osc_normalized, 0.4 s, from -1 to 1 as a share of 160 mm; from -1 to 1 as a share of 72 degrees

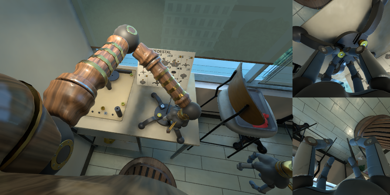R 303 -500 933, 0 0 -100, 0 100 0, 80, tips 0 -50 179, 50 0 179, 0 50 179, -50 0 179. L 469 -39 931, 22 20 -95, -41 91 9, 22, tips 0 21 180, 20 0 178, -1 -20 177, -22 1 179. Base. Camera 101 17 1702, 52 17 -84, 31 -95 0

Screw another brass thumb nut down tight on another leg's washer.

[0.000, 0.000, 0.000, 0.000, 0.000, 0.000, 0.19, 0.000, 0.000, 0.000, 0.000, 0.000, 0.000, 0.000, 0.000, 0.000, 0.000, 0.000, 0.000, 0.000, 0.000, 0.002, 0.131, 0.124, -0.570, 0.94, 0.000, 0.000, 0.000, 0.002, 0.006, 0.007, 0.007, -0.004, 0.004, 0.006, -0.002, -0.003, 0.000, 0.000, 0.000]
